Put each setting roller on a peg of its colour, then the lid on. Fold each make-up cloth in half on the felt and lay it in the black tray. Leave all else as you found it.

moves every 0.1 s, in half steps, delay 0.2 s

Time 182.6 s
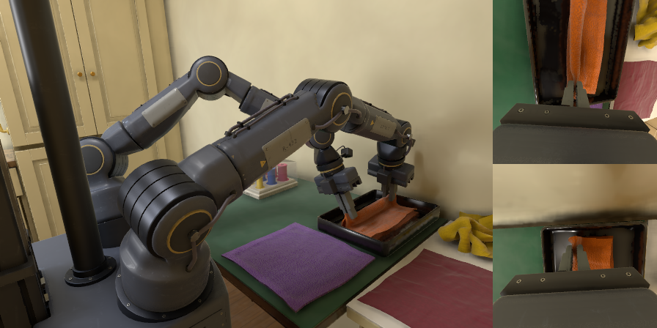C515 R600592465517593533564515424009e532513398 L562593436533593483553467422004e475497451

R487516513 L487516513503500502500
R490514513500500497500 L488512511503498502500
R492508507 L492508507
R493504505 L495506503502500501500
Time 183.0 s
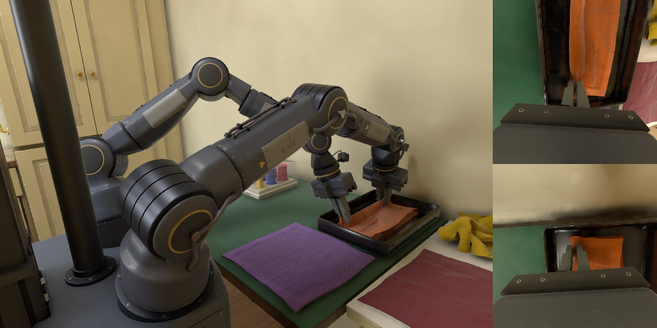C515 R598596468518593532563514424009e531515400 L560596439532594485553470421004e476498451

hold
hold
L497498500
hold
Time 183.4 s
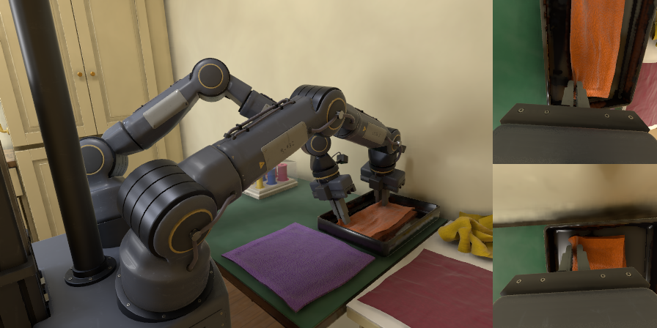C515 R598597469519593532564513424009e531516401 L560598440531594486554471421004e476498451

R498498499500500500520 L497498500501500498523
hold
R497500500 L497498500500500500500
R497500500
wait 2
